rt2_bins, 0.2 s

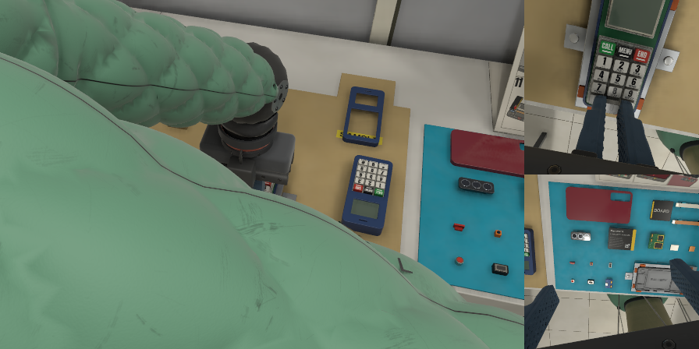R 593 81 1110, 0 0 -100, 0 -100 0, 110. L 553 518 856, 0 0 -100, -30 -96 0, 13. Base. Camera 98 547 1458, 64 -7 -77, -8 -100 2

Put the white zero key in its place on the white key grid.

0 128 128 128 128 128 128 0 128 128 125 128 128 128 230 128 128 128
